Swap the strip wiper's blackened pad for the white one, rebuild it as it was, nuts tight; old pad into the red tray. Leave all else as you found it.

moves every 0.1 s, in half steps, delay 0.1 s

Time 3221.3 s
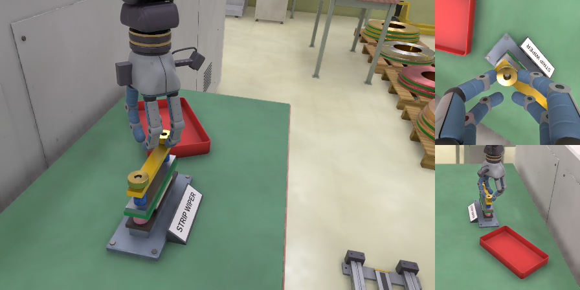C533 R480576373500600500558500419025t519480647i518520647m482512644r482487644e536457322

R500500502500514500500t500499500i500500499m500502501
R498500504500528500500t500499500i500501500m500503501r500497501
R497500506500546500500t500499500i500501500m500503500r500497500
R495500511500574500500t500499500i500501500m500503500r500497500
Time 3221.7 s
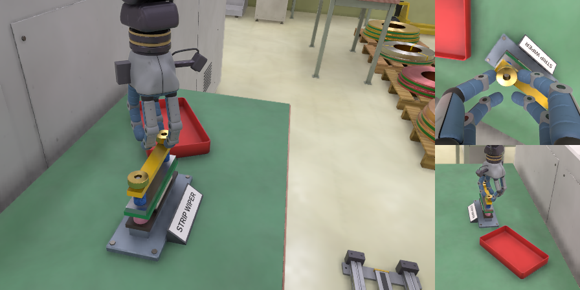C533 R479576374500600500546500411028t519478647i518521646m482514645r482485645e536457322

R498500514498600500500t500497500i500503500m500504500r500496500
R500500516498612500500t500494499i500507500m500510501r500492501
R502500518498616500500m500511501r500491501
R506500517500616498500t500497499i500504500m500509501r500492501
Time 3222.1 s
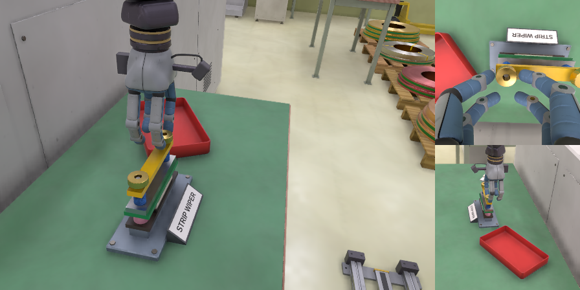C533 R479576377500600500470500405039t519472647i518527646m482522646r482478645e535458324

R510500515500616498500m500506501r500495501
R514500513500616500500r500497501
R515500510500616500500
R517500506498616500500
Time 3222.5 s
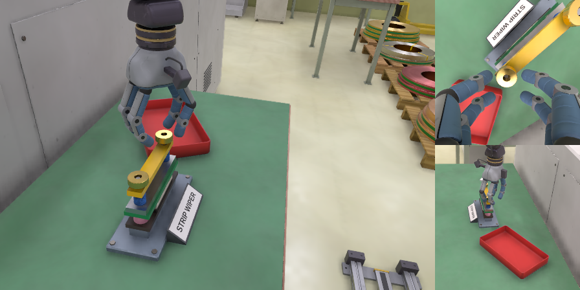C533 R482576380500600500410500457040t519472646i518528646m482528646r482473646e536458326

R516502502498616500500
R518500500500616500500
R516500498500616500500
R515500494498616500500
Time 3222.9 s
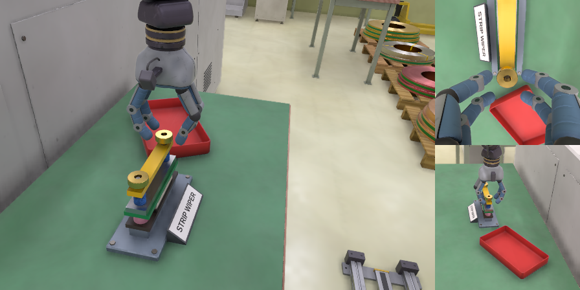C533 R485576380500600500407500536040t519472646i518528646m482528647r482473646e538457325

R515502490498616500500
R513500486500616500500
R508500485500616500500
R504500483498616500500
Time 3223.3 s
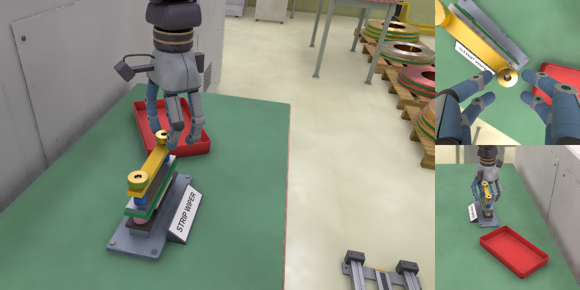C533 R487576377500600501462499592040t519472646i518528646m482528647r482473646e540456323

R502500482498616500500
R500500482498616498500
R496500482498616498500
R490500485500616500500
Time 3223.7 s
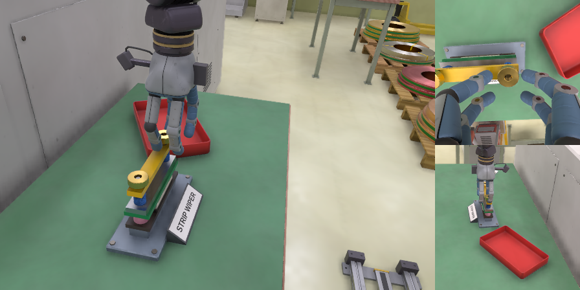C533 R487576374500600500541500591040t519472646i518528646m482528647r482473646e540455322

R488500485500616500500
R487500489500616500500
R485500492498616500500
R483500496498616500500
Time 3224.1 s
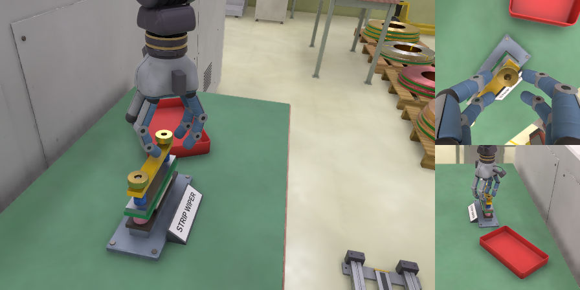C533 R485576372500600500594500533040t519472646i518528646m482528647r482473646e539455321

R482500498498616500500
R482500502500616500500
R484500504500608500500
R490502503500570500500
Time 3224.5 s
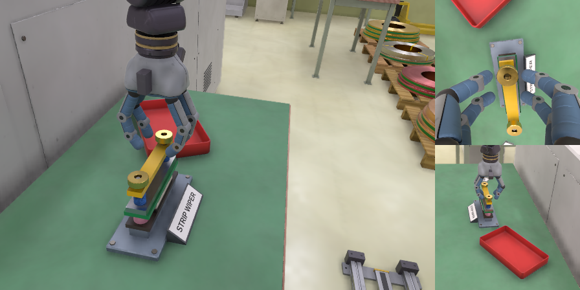C533 R481576372500600500590501456040t519472646i518528646m482528647r482473646e537456321

R496500502498530500500
hold
hold
Rt500501500i500499500m500498500r500501500
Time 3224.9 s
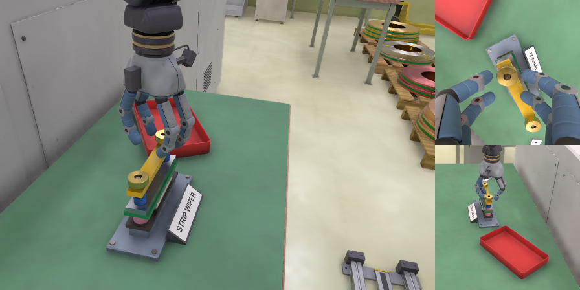C533 R481576372500600500583500444040t519472646i518528646m482528647r482473646e537456322

Rt500504500i500495500m500495500r500504500
Rt500508500i500492500
Rt500509500i500496500m500495500r500504500
Rt500504500i500496500m500495500r500504500
Rt500499500i500496500m500495500r500504500
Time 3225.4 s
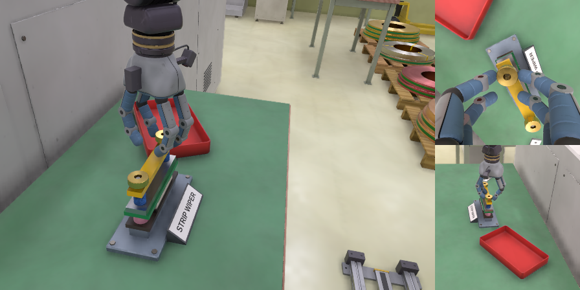C533 R481576372499600500583500444028t519479647i518523646m482522647r482477646e537456322

Rr500504500
Rt500503499i500497499m500497499r500502499
Rt500508498i500491497m500492497r500508497
Rt500512496i500485494m500487494r500513495
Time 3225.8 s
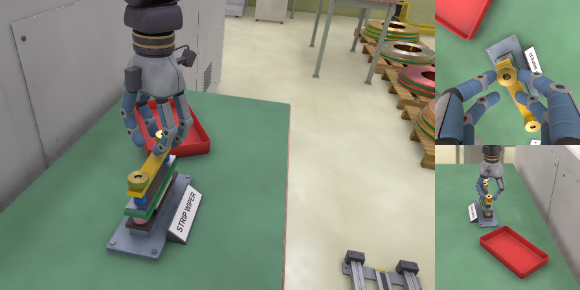C533 R481576372500600500583500444026t519479646i518521646m482517646r482481645e537456322

R500500500500498500500t500512496i500484494m500487495r500513495
R502500498500490500500t500512496i500483494m500491497r500509497
R504500498502478500500
R506500497502458500500
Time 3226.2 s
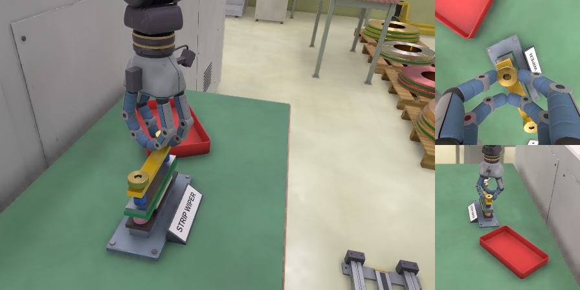C533 R481576372500600500587500451024t519480646i518520646m482506642r482492642e537456321

R510500497500438500500
R514500498500414500500
R516500498502394500500
R516500502502384500500
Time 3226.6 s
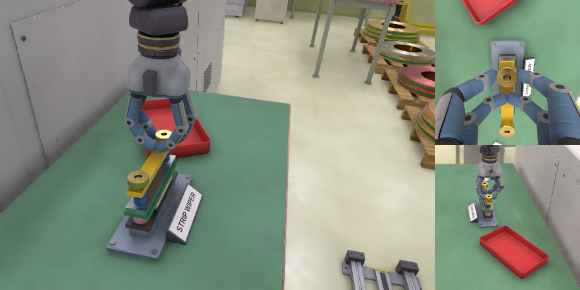C533 R484576372500600500600500504024t520480646i518520646m482506642r482492642e538455321

R516498502500382500500
R515498510500382500500
R513500511500380500500
R510500515502380500500
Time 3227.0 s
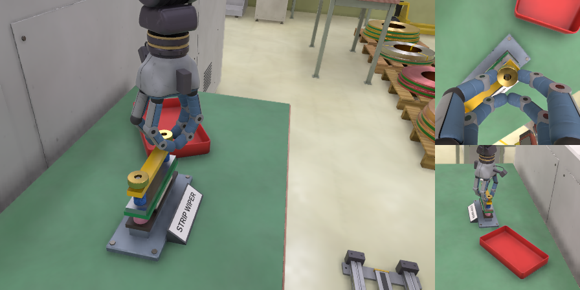C533 R487576373500600500565500576024t520480646i518521646m482506642r482492642e540455321

R506500515502380500500
R506500515500380500500
R500500518500380500500i501484494
R500500516500380500500
